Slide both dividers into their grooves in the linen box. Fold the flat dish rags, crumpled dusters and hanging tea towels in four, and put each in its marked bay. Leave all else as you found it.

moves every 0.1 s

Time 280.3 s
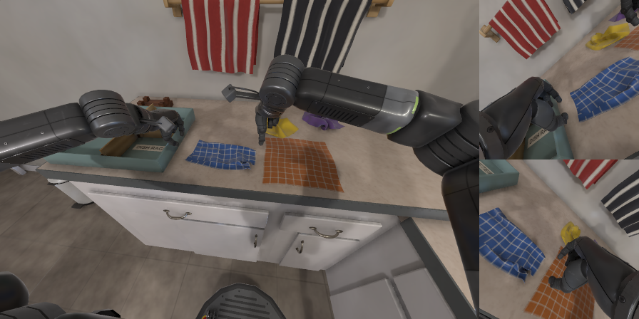C544 R517580356500600500502500600026t515518624i515575625m506544574r490540565l479539559e589541298 L451582357506596528477529407015t515474624i516432625m506457574r491460565l479461559e375550279 E508542

R497509503t500499500i500500501m500500501r500500501 L500510501510498497500t499499501i499502501m500500501r500500501l500500501
R497510503501501500500i500501500m500500501 L500511502510498498500t500503501i499497501
R497511503500501500500t500499500i500501500m500500501 L501512502508499498500t500498500i500502500m500500499r499500500l500500499
R497513503500501500500 L501513502507499498500t500501501i499499501m500500501r500500501l500500501
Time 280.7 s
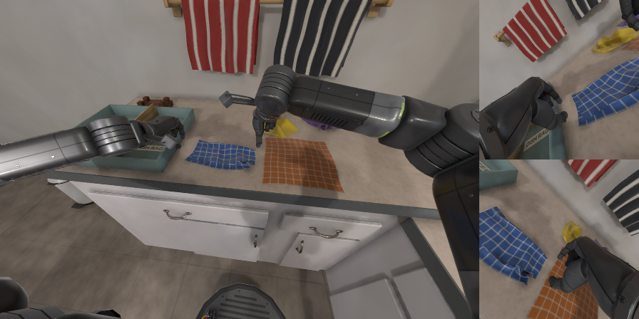C544 R516584358500600501504499600027t515518624i515576625m506544575r490540566l479539559e587544299 L451587359509591540480541411009t515470623i516437624m506457574r490460566l479461559e373553277 E508542

R498514503m500500499 L501513502506499498500t500496499i500504499m500500499r499500500l500500499
R498514503t500505500i500495500r500500499e497505502 L501514503t501485495i502515495m500500499r500500498l500500499
R498515502t500501500i500498500r500500499e497505502 L502514503503500500500t500500501i500501500m500500501r500500501l500500501e500501502
R498517501500501500500t500505499i500496499e497507502 L502516504502500500500t501495499i501505499m500499500r500500499l501500500e502502504
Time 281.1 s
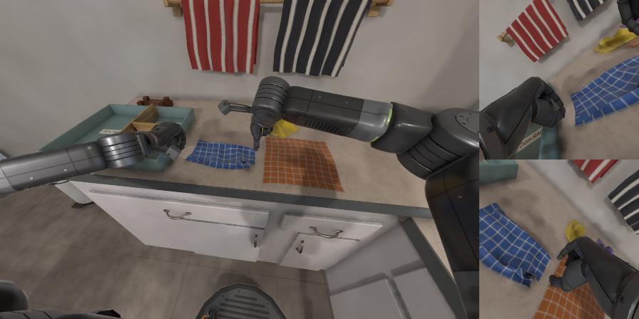C544 R515589359500600501504499600023t515521624i515573625m506544574r490540566l479539559e586545300 L451592360510589545481546413000t516460621i517447622m506457572r490460564l478461558e373555277 E508542

R499520501t500499500i500501500r500500501e498510502 L501516504t499508503i498492503m500500502r500500502l500500501
R499525501 L502520505t500499500i500500501r500500501
R499528501t500499500i500501500 L502521505t501490497i502509497m500500498r500500498l500500498
R500526500t500499500 L503519504t500502501i500498501m500500501r500500501l501500500
